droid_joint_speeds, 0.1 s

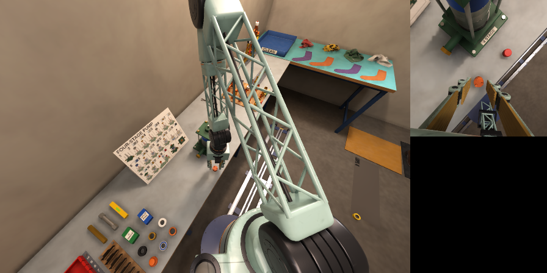R joints -16 61 143 0 -24 19, 454 125 856, 0 0 -100, -4 -100 0, 50. Torso joints 342. Base. Head -2 55. Camera 52 207 1761, 58 -2 -82, -4 -100 0

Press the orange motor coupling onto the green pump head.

[-0.01, 0.13, -0.07, 0.00, -0.04, 0.02, 0.71, 0.000, 0.000, 0.000, 0.00, 0.00, 0.00]
